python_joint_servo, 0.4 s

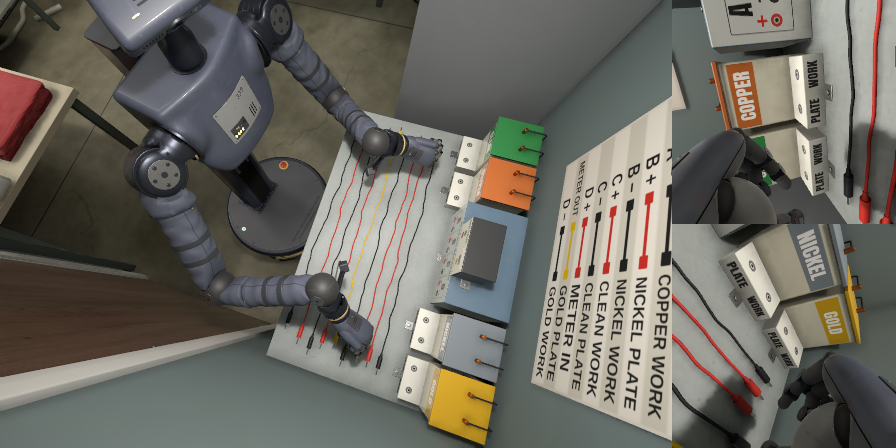R joints 33 33 -24 101 7 -87 5, 611 -346 89, 7 -51 -86, 99 11 1, 20, tips 15 21 124, 16 70 125, 6 43 74, -10 40 66, -21 39 60. L joints 23 12 -29 110 -33 -93 -13, 562 251 100, 16 80 -58, -98 20 0, 11, tips 15 -28 125, 16 -64 125, 6 -44 74, -10 -40 66, -21 -39 60. Torso joints 664. Base. Camera 573 -275 975, -17 20 -97, 88 48 -5
right.servo_j([0.582, 0.569, -0.421, 1.755, 0.119, -1.511, 0.080])
right.gripper.move(0.020)
right.move_thumb(0.015, 0.021, 0.124)
right.move_index(0.016, 0.070, 0.125)
right.move_middle(0.006, 0.043, 0.074)
right.move_ring(-0.010, 0.040, 0.066)
right.move_little(-0.021, 0.039, 0.060)
left.servo_j([0.401, 0.213, -0.508, 1.927, -0.577, -1.619, -0.227])
left.gripper.move(0.011)
left.move_thumb(0.015, -0.028, 0.125)
left.move_index(0.016, -0.064, 0.125)
left.move_middle(0.006, -0.044, 0.074)
left.move_ring(-0.010, -0.040, 0.066)
left.move_little(-0.021, -0.039, 0.060)
torso.move(0.664)
base.move(0.000, 0.000, 0.000)

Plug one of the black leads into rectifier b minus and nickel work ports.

right.servo_j([0.696, 0.477, -0.619, 1.429, -0.142, -1.297, 0.045])
right.gripper.move(0.000)
right.move_thumb(0.016, 0.037, 0.121)
right.move_index(0.017, 0.055, 0.121)
right.move_middle(0.006, 0.043, 0.073)
right.move_ring(-0.010, 0.041, 0.065)
right.move_little(-0.021, 0.039, 0.058)
left.servo_j([0.487, 0.172, -0.532, 1.639, -0.682, -1.672, 0.009])
left.move_index(0.015, -0.065, 0.126)
left.move_ring(-0.010, -0.040, 0.067)
torso.move(0.663)
